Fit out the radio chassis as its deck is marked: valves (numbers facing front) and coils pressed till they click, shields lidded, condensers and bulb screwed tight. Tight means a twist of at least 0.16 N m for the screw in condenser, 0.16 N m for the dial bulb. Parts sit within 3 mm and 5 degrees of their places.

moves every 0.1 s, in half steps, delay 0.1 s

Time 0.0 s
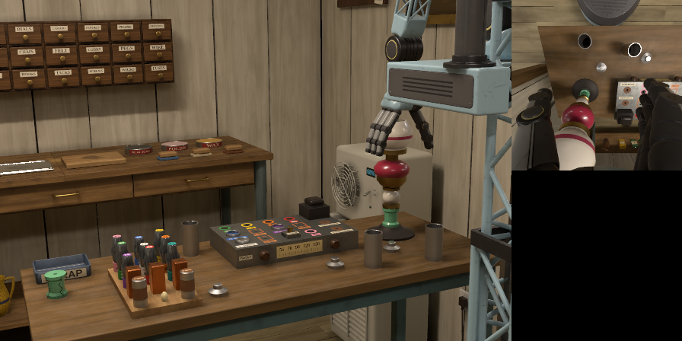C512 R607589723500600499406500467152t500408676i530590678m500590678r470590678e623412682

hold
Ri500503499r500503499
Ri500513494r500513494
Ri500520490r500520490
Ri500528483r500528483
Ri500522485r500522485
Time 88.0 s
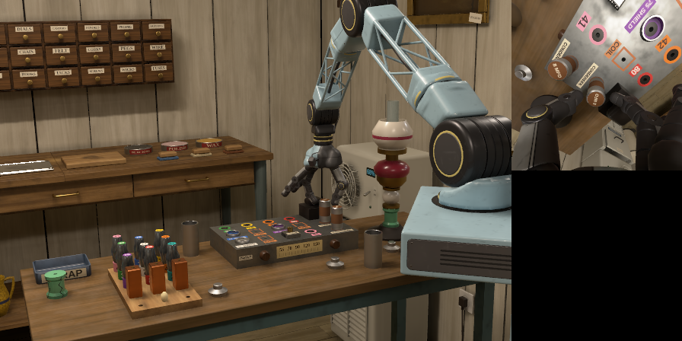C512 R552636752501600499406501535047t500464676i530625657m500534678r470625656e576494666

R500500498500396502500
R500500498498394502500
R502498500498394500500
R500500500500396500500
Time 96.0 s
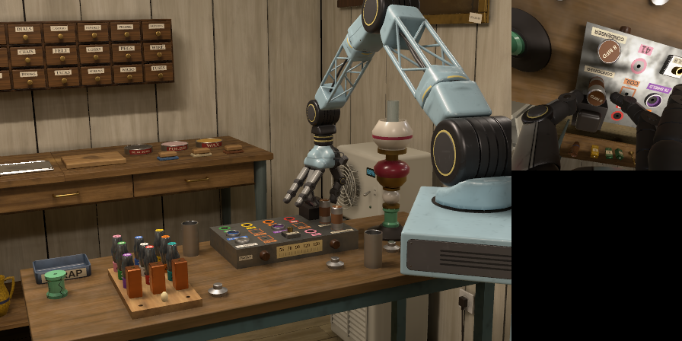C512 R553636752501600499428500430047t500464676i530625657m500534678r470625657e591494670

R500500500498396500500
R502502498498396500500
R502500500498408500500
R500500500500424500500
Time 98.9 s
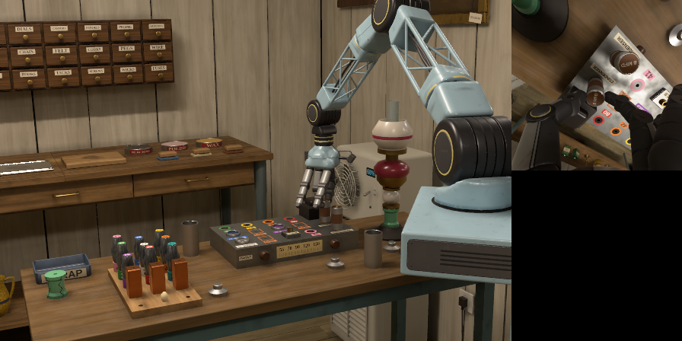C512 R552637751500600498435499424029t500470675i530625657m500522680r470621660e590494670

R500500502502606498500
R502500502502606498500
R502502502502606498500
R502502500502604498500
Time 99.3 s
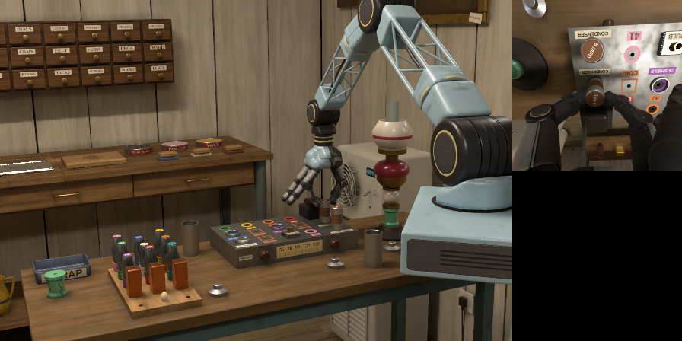C512 R552637752500600498401500489029t500470676i530625657m500522680r470621660e581494667

R502502500502604498500
R502502500500604498500
R502502498500604498500
R502502498500604498500
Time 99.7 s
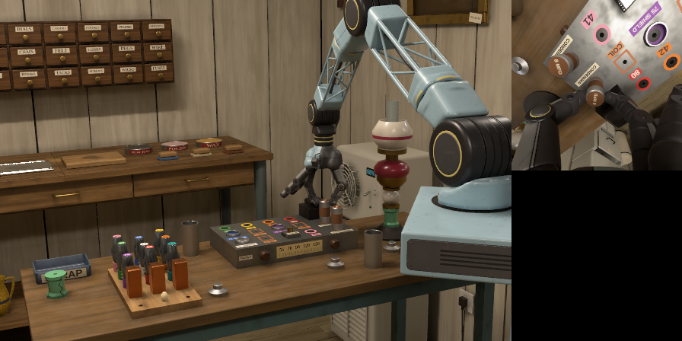C512 R552637752500600499419500559029t500470675i530625657m500522680r470621660e572494665

R502502496500604498500e443512484
R502502496500604498500
R500502496500604498500
R500502496500604498500
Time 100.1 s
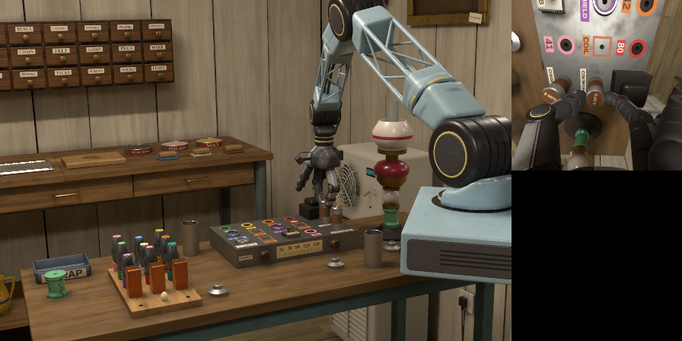C512 R553637753500600500480500598029t500470675i530625657m500522680r470621660e561496661

R500502496498594498500
R498502496498576498500
R498502496498550500500
R498502496500522500500
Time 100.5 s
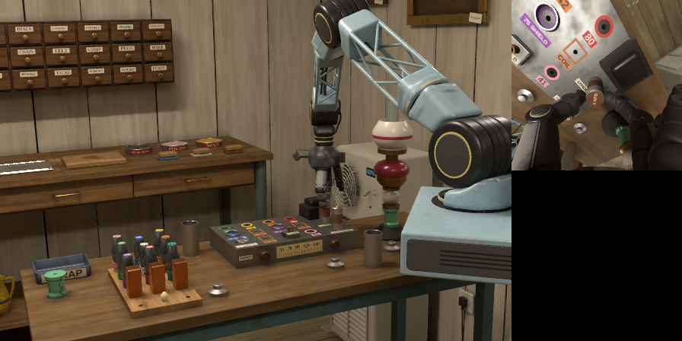C512 R553637753501600499540500592029t500470675i530625657m500522680r470621660e555499659

hold
hold
R498502498t500501501i500501499m500488497r500504496
R500500498t500501500m500496499r500501499
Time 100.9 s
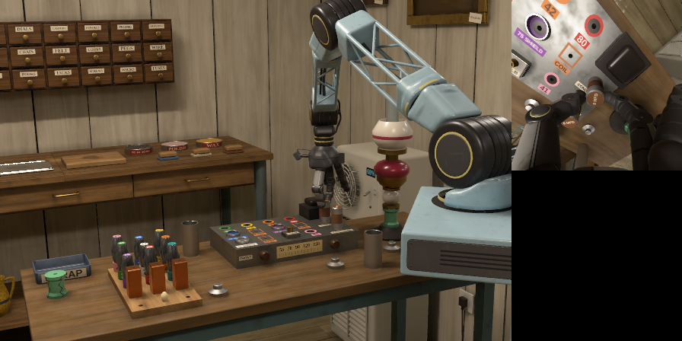C512 R553636753501600500545500589030t500469676i530625657m500522680r470620661e554499659

Rt500500499i500501500m500501500r500501500
Rt500500499r500501499
Rm500501500
R500500500498496500500t500499500r500500501
R500500500498476500500t500496500m500502499r500498502
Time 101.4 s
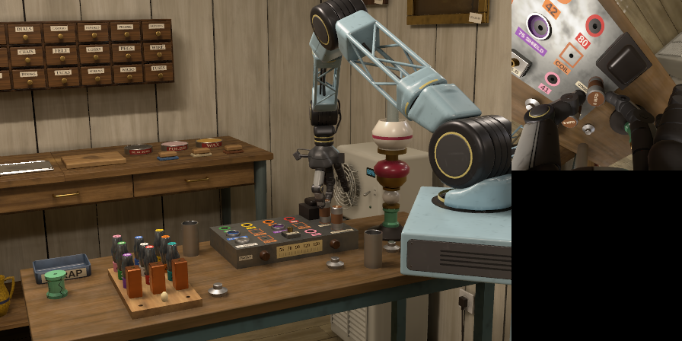C512 R553637752501600499544501590033t500468675i530625656m500525681r470621660e554499659

R500500500500452500500t500493500m500507498r500501499
R500500500500424500500t500490500i500499501m500513497r500503497
R498498500500406500500t500493500m500509498r500505496
R498498500498396500500t500497500m500504499
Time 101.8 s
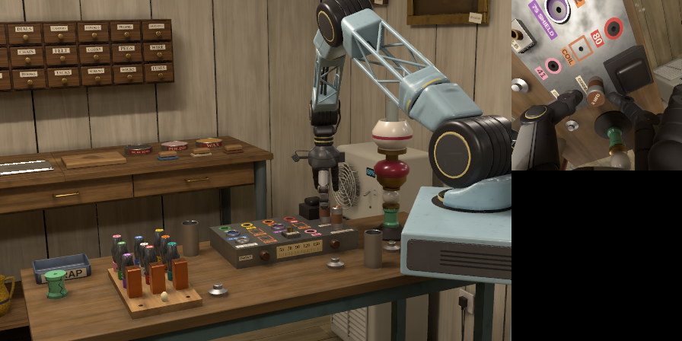C512 R553637753501600499498501600051t500460675i530625657m500535678r470620661e560497661

R500500498498396502500
R500500498498396502500t500501500m500499500r500502498
R500500500498396500500t500502500
R498498500498396500500t500503500r500501499
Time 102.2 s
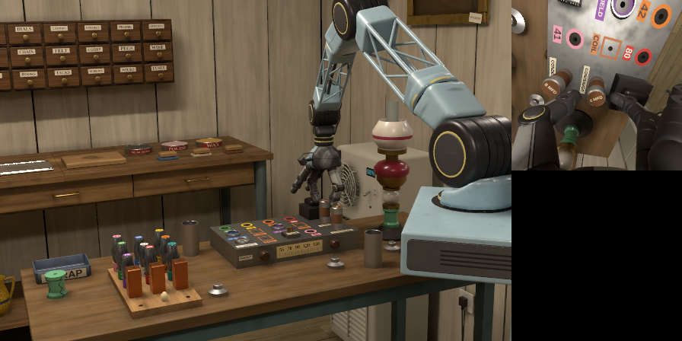C512 R553637752501600499431502572051t500460675i530625657m500534678r470624658e570495664

R500500498500396500500t500503500
R502500498500396502500
R500500498498396502500
R500498500498396500500
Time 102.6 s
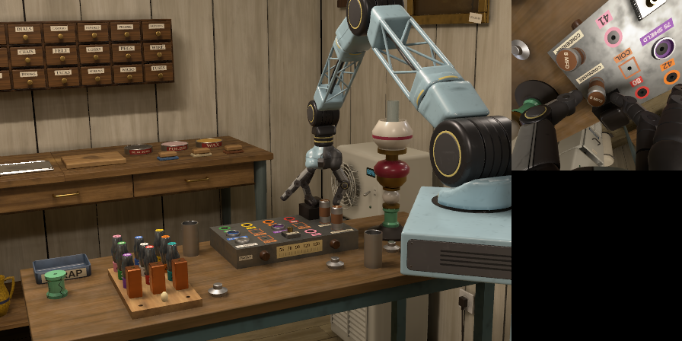C512 R553637752501600499400501506048t500463675i530625657m500534678r470624657e579494667

R500500500498396500500
R500500498500396500500
R500500498500396502500e541502511
R500500498498396500500
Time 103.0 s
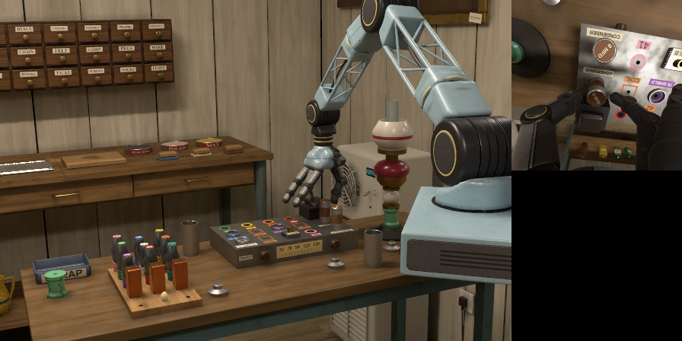C512 R553637752501600499422500437048t500463675i530625657m500534678r470624657e588494669

R500498500498396500500
R500500500498396500500
R502500500500396502500
R500500498500408502500
